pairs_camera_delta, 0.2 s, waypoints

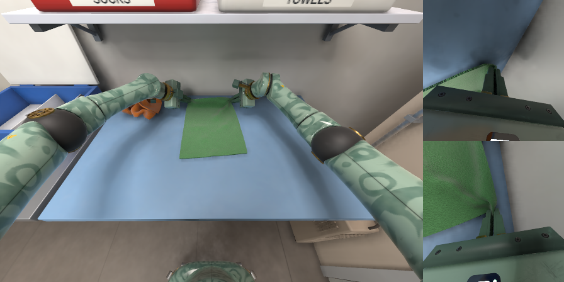R 109 -200 688, -44 0 90, -3 -100 -2, 4. L -114 -197 679, 54 -1 84, 3 -100 -3, 3. Base. Head 0 50. Camera 1228, 0 -64 -77

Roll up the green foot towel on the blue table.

R: position x=+0 y=-4 z=+3 rotation rx=+1.1 ry=+0.0 rz=-0.2 grip=-4 | L: position x=+0 y=-4 z=+2 rotation rx=+0.9 ry=-0.3 rz=-0.3 grip=-3
